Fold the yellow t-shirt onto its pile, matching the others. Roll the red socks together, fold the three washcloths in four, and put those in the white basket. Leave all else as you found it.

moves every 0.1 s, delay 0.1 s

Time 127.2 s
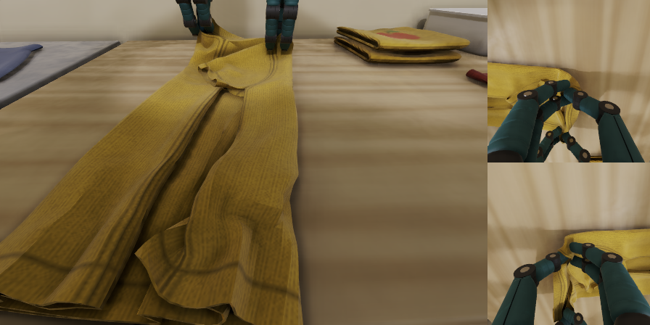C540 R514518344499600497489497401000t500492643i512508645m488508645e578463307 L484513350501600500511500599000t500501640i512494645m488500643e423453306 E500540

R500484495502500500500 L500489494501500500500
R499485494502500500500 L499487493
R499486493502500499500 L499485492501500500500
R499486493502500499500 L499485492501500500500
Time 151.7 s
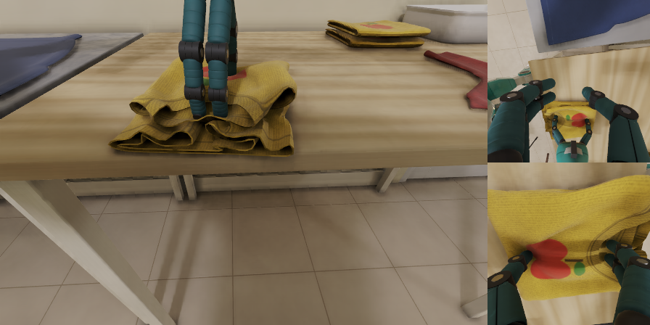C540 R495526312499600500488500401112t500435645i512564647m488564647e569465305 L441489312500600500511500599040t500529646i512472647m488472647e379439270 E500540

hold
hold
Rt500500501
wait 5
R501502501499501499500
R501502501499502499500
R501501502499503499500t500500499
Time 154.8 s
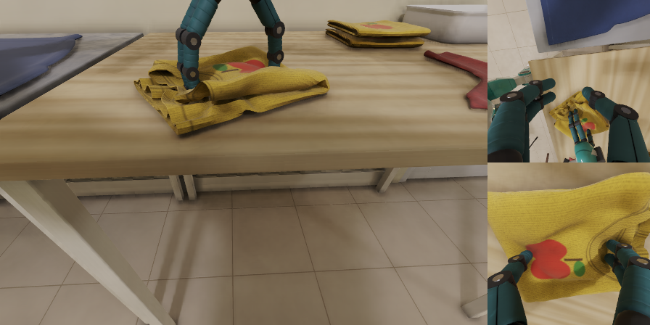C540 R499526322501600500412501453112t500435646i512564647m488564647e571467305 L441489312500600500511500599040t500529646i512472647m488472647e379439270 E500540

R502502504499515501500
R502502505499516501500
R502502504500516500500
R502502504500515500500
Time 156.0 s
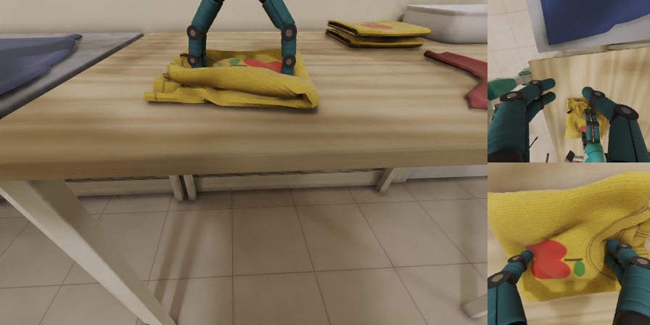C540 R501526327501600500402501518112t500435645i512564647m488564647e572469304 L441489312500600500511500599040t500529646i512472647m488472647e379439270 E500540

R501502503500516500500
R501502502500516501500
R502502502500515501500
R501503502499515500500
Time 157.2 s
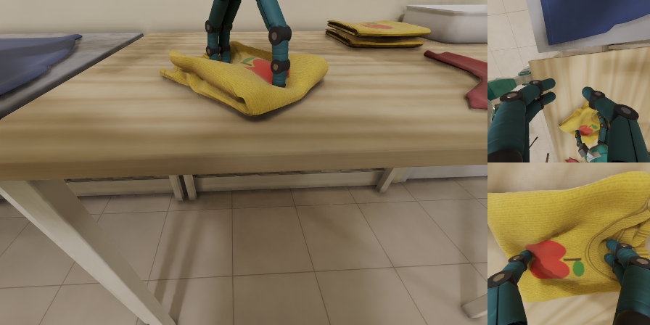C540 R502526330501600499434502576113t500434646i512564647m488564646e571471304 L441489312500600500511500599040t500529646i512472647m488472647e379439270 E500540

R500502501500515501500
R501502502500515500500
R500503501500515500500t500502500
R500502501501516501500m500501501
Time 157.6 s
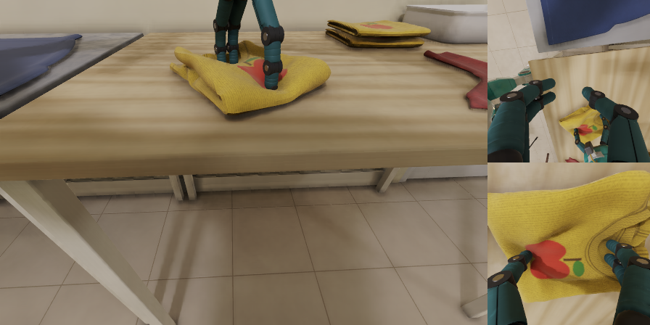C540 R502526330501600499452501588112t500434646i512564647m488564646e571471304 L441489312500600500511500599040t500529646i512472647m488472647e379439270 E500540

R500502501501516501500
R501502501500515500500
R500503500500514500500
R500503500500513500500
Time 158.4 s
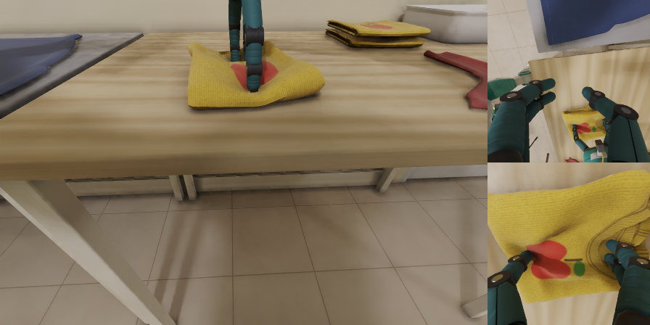C540 R502526331501600499488501599112t500435645i512564647m488564647e571473304 L441489312500600500511500599040t500529646i512472647m488472647e379439270 E500540

R500503500500504500500
hold
Rm500500499
hold
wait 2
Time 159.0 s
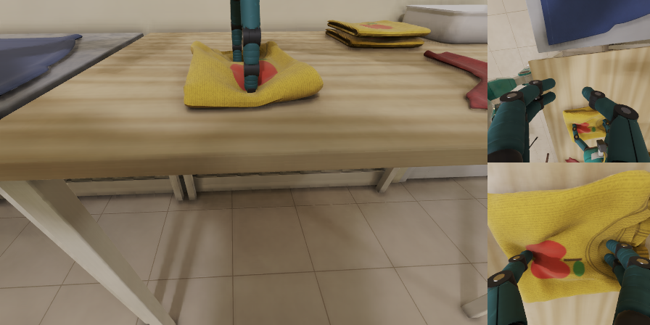C540 R502526331501600499492501600112t500435646i512564647m488564646e571473304 L441489312500600500511500599040t500529646i512472647m488472647e379439270 E500540

R500501500 Lt500502500i500498500m500498500
R500499500501501501500t500501500 Lt500505500i500495500m500495500
R500497500m500499501 L500500501
R500495500
R499493500m500500501 L500500502
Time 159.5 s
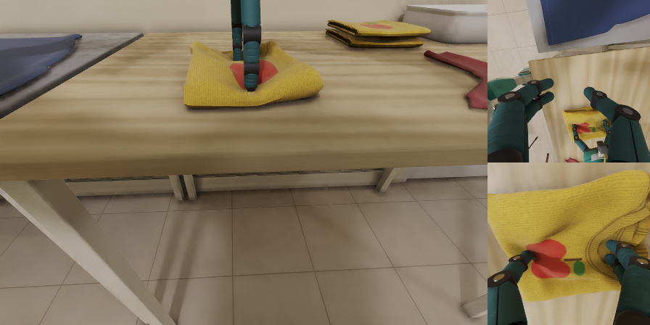C540 R502525331500600499493501600112t500435646i512564647m488564646e572473304 L441489312500600500511500599047t500533646i512468647m488469647e379439270 E500540

R499491500t500499499
R500488500 L500500502
R500487500t500499500 L500500502
R500487499 L500500503
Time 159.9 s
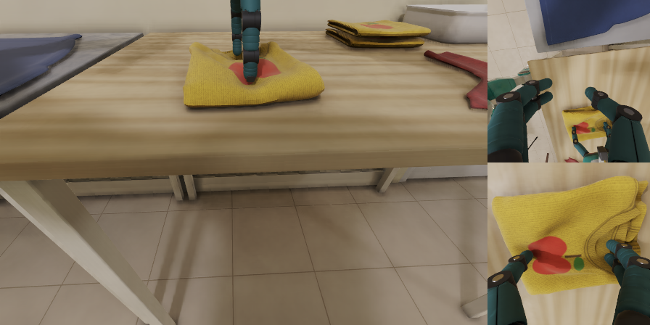C540 R502521331500600500493500600112t500435645i512564647m488564647e572471304 L441489313500600500511500599050t500534646i512467647m488467647e380439271 E500540

R500486499 L500501504
R500487500501497500500 L500501504500499500500
R500488500501492500500t500504500i500496500m500497500 L500500505500498500500
R502488501500487500500t500512500i500488500m500489500 L501500506500498500500
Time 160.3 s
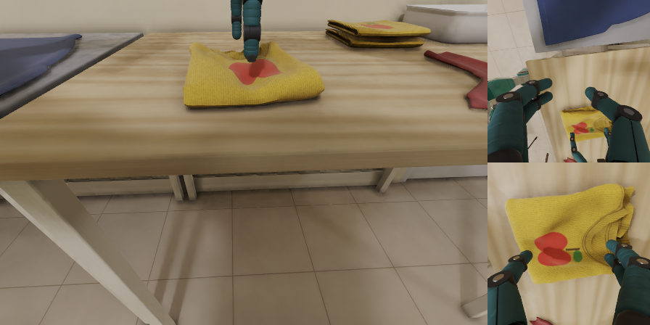C540 R502515331500600500491500600112t500435646i512564647m488564647e572468304 L441489315500600500511500599050t500534646i512467647m488467647e380440272 E500540

R503488502500484500500 L502501506500497500500
R505489503500483500500t500509500i500489500m500489500 L502501507500496500500
R506490503500482500500t500505500i500489500m500489500 L503502507500497500500
R507491503500482500500t500504500i500488500m500489500 L504502508500497500500
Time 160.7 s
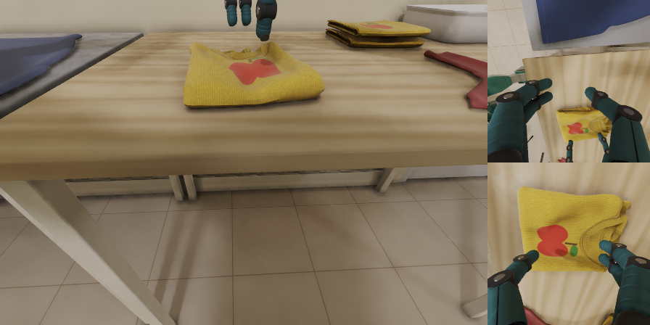C540 R504510331500600501469499595090t500446646i512553647m488554647e572465305 L441489317500600500506500600050t500534646i512467647m488467647e381440273 E500540

R507491503500482500500t500505500i500488500m500489500 L505502508500496500500
R508491504500482500500t500507500i500488500m500489500 L505502508500496500500
R509492505500482500500t500508500i500495500m500489500e507491499 L505502509501497500500
R508493505500482500500t500509500i500495500m500495500 L506502509501497500500
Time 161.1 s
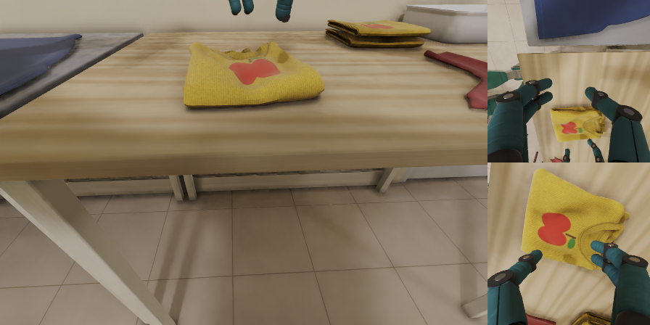C540 R507506333499600500441499581069t500452646i512538647m488539647e576462304 L443491321500600500500500600050t500534646i512467647m488467647e384441277 E500540

R508494505500482499500t500509500i500496500m500495500 L507502508500497500500
R508495505500482499500t500510500 L506502508500496500500
R507496504500482500500t500503499i500496499m500495499e505491499 L506502508500497499500
R506497504500482500500t500503500i500499500m500499500e505487499 L506502508500497499500
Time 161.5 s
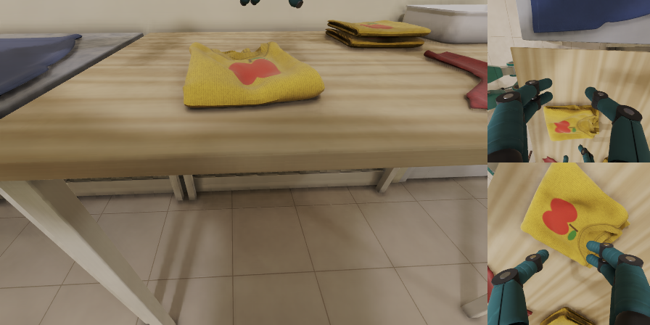C540 R510503335500600500423500564055t500462646i512534647m488534647e577460304 L446491325500600500496500600050t500534646i512467647m488467647e387442280 E500540

R505497504500482500500t500504499i500497499m500497499e504490499 L506503508
R505498504500482500500t500502500i500501500m500501500 L506503508
R505497504501482500500 L507502508
R505498504500482500500 L507502508
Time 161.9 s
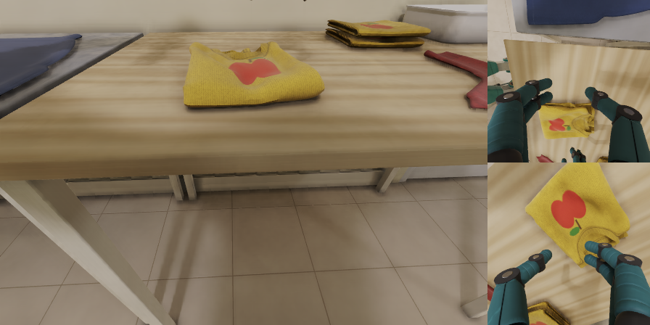C540 R513502337500600500409500541049t500466645i512532646m488532646e579456304 L449492328500600500493500600050t500534646i512467647m488467647e389442283 E500540

R505498504500482500500 L508502507
R505498504500482500500 L508503507
R505498504500482500500 L509503508
R504499504500482500500 L509502508
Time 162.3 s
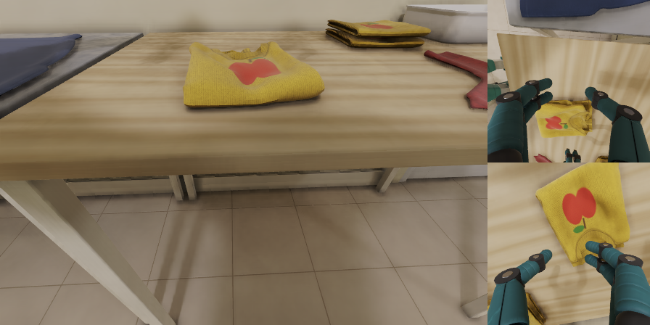C540 R515501339499600500401499514050t500466645i512533646m488533646e580456303 L452493332500600500493500600050t500534646i512467647m488467647e393443286 E500540

R504499504501482500500 L509502507
R504499504501481500500 L509503507
R504498504500481500500 L510503507
R503499505500482499500 L510503508
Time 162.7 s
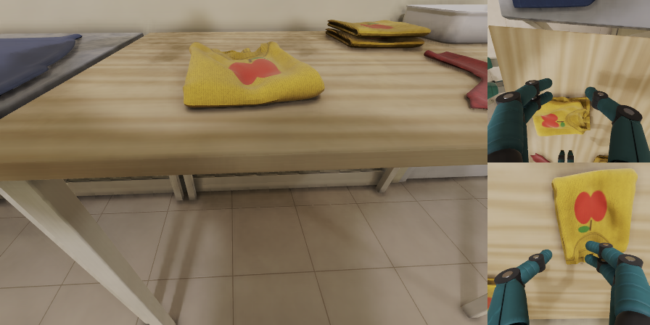C540 R517501341499600501401499485050t500466645i512533646m488533646e581456303 L456495335500600500493500600050t500534646i512467647m488467647e397444289 E500540

R503499505500482499500 L510503508
R503499504500482500500 L510503507
R502499504500482500500e501496499 L510503506
R502500504501481500500 L510503506
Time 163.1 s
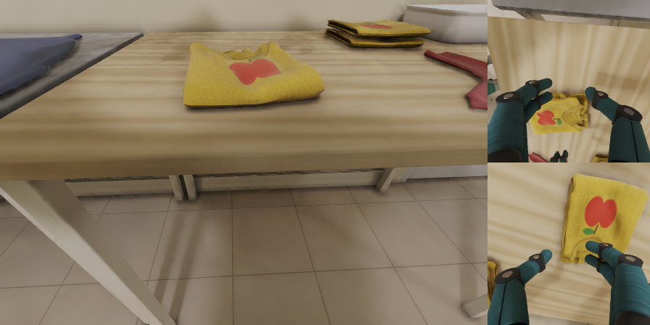C540 R518500343500600500409500459050t500466645i512533646m488533646e581456303 L460496338500600500493500600050t500534646i512467647m488467647e401445292 E500540

R501500505501481500500 L509503507
R501501505500482500500 L509503506
R501500505500482500500 L510503506
R501500504500482500500 L510503506
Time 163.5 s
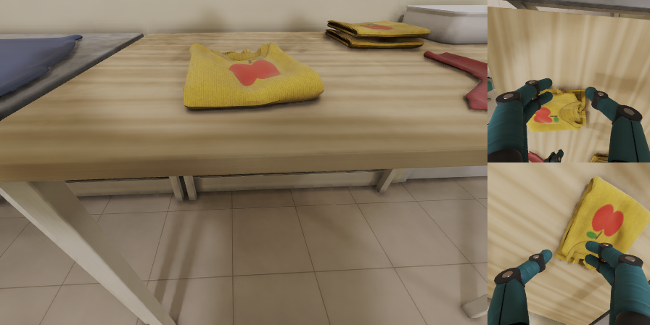C541 R514502348499600500424500436050t500466645i512533646m488533646e574457306 L459499345500600500494500600050t500534646i512467647m488467647e400447300 E500540

R501500504500482500500 L510503506
R501501505500482500500 L510503506
R501501505501482500500 L510503506
R500502505501482500500 L510503506
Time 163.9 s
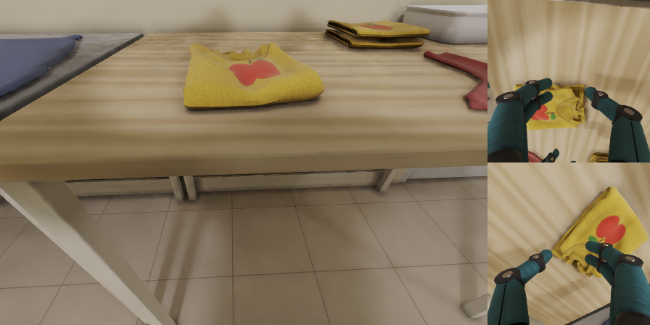C541 R514502350499600500444500417050t500466645i512533646m488533646e573457306 L464500348500600500494500600050t500534646i512467647m488467647e404448302 E500540

R500502505500483499500 L510503505
R500502505500483499500 L510503505
R500501504500484500500 L509503505
R501502504500485500500 L508503505
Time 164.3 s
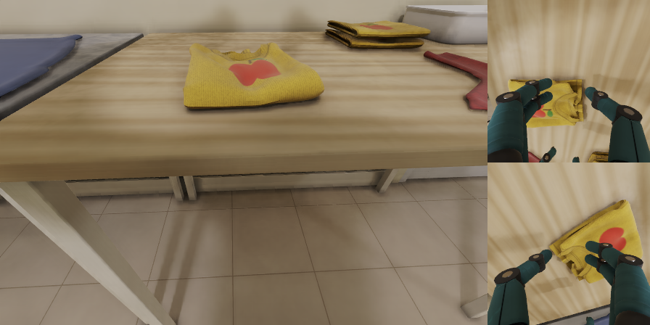C541 R514503353500600500468500405050t500466645i512533646m488533646e572457307 L468501350500600500494500600050t500534646i512467647m488467647e409449304 E500540

R501502504500487500500 L508502504
R500502503501488500500 L507502503
R500501503501490500500e500497500 L506502503
R500501502500491500500 L505502503
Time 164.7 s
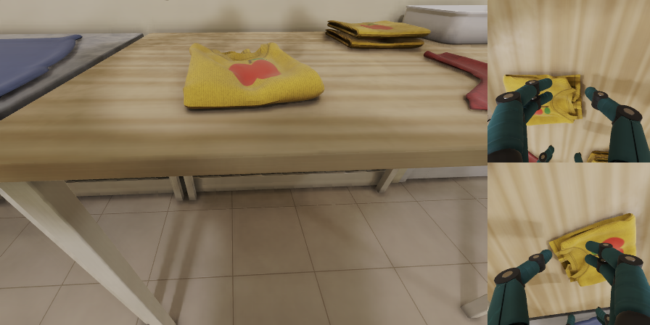C541 R514504354500600501491501400050t500466645i512533646m488533646e571457307 L472503352500600500494500600050t500534646i512467647m488467647e413450306 E500540

R500501502500492500500 L504501502
R500501502500494500500 L503501501
R500501502500496500500 L503501501
R500501501500497500500 L502501501
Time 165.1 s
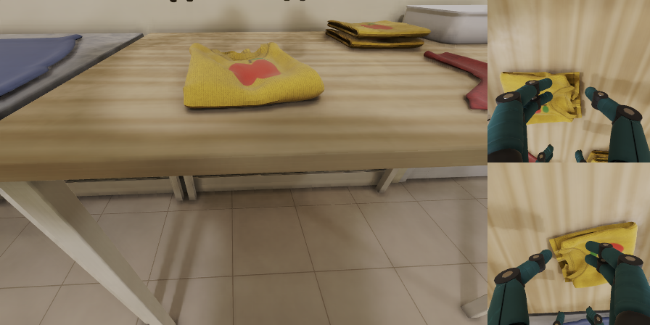C541 R514504355500600500502500400050t500466645i512533646m488533646e571457307 L474503353500600500494500600050t500534646i512467647m488467647e415450307 E500540

R500500500500497500500 L502500501
R500500500
hold
hold
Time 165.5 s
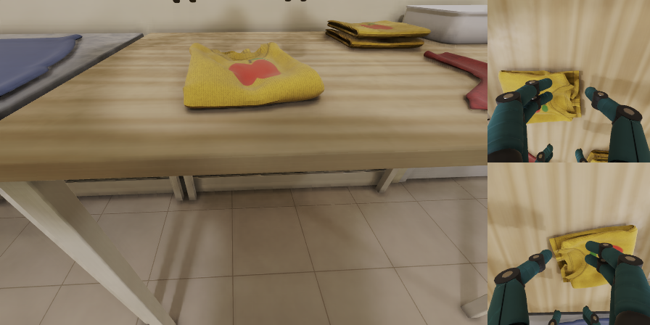C541 R514504355500600500505500400050t500466645i512533646m488533646e571457307 L474503353500600500494500600050t500534646i512467647m488467647e416450307 E500540

R498501501500499500500t500502500i500498500m500498500 L501502499500499500500t500497499i500502499m500502499
R496502502t500509498i500493499m500493499 L503503499499498500500t500493499i500506499m500505499
R494505502499497500500t500504500i500497500m500497500 L505506498499497500500t500497500i500503500m500502500
R492508503498496500500t500511498i500492499m500492499 L506509498499496500500t500501500i500500501
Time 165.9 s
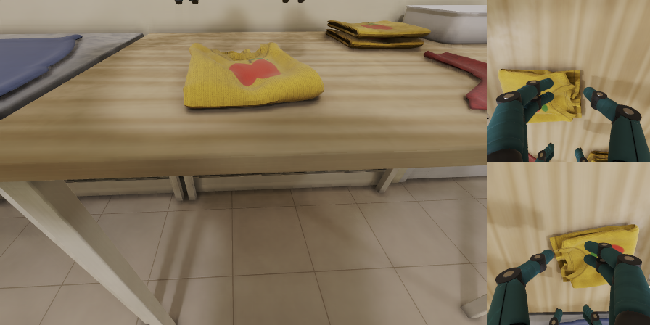C541 R513505356500600500507500400043t500470645i512530646m488529646e570457307 L475504353500600499492501600043t500530645i512470646m488470646e416451307 E500540

R492510504498496500500t500497501i500502501m500502501 L505511498499496500500i500498500
R492511504499496499500 L505512498498496500500t500502500m500499500
R494513503499495499500 L505514497498496500500
R495514502499495500500 L504515498499496500500
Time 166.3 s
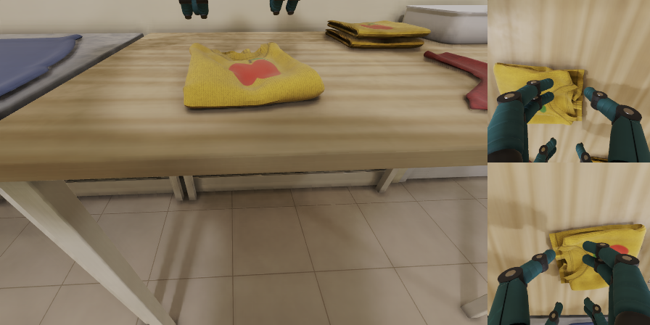C541 R510509357501600497513497401042t500470645i512530647m488529647e565459308 L478509352500600497486503599046t500532645i512469646m488469646e418453308 E500540

R497515501499497500500 L502515499499496500500
R497516500499498500500 L501516499
R498518500499499500500 L501519499499499500500
R499519501499500500500 L501519499
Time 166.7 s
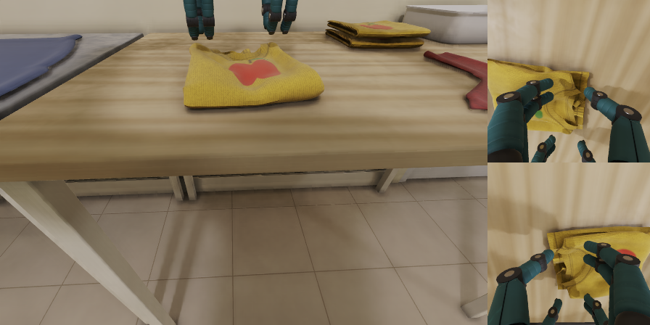C541 R508516358501600496518496402045t500469645i512531647m488530647e562462309 L478516351500600496482504598046t500532645i512469646m488469646e419456308 E500540

R499516501499500500500 L500515499499500500500
R499511500 L500511499
L500505500
hold
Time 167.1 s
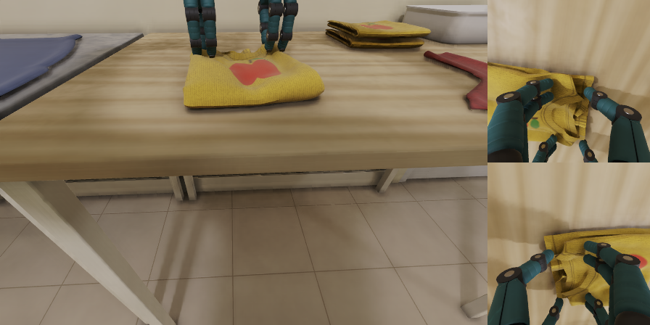C541 R508522358501600494518494402045t500469645i512531647m488530647e561466308 L479522351500600494482506598046t500532645i512469646m488469646e419460308 E500540

hold
R500503500 L501502500
R499505500 L501505500
R499507500 L501508500499500499500
R499507500499500499500 L501508500
